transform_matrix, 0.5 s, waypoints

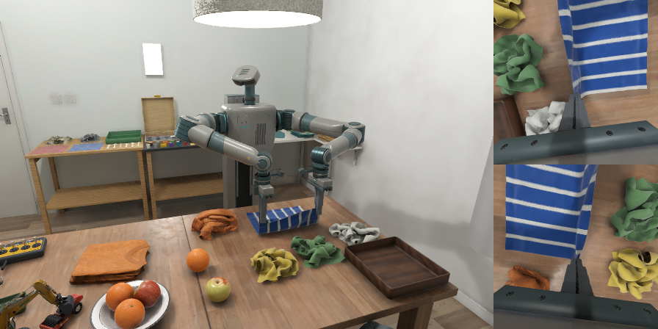R 650 -129 80, 5 0 -100, 100 1 5, 2. L 657 134 83, 5 0 -100, -100 0 -5, 2. Base. Camera 1730 -536 712, -91 28 -32, 30 96 0
right matrix: -0.007 0.999 0.052 0.650 1.000 0.007 -0.005 -0.129 -0.005 0.052 -0.999 0.080; gripper: 0.002
left matrix: 0.000 -0.999 0.052 0.657 -1.000 0.000 0.000 0.134 0.000 -0.052 -0.999 0.083; gripper: 0.002
base: 0.000 0.000 0.000

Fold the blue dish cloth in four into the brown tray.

right matrix: -0.005 0.992 0.123 0.608 1.000 0.005 0.000 -0.128 -0.001 0.123 -0.992 0.115; gripper: 0.001
left matrix: 0.000 -0.992 0.124 0.614 -1.000 0.001 0.006 0.136 -0.006 -0.124 -0.992 0.117; gripper: 0.000
base: 0.000 0.001 0.000
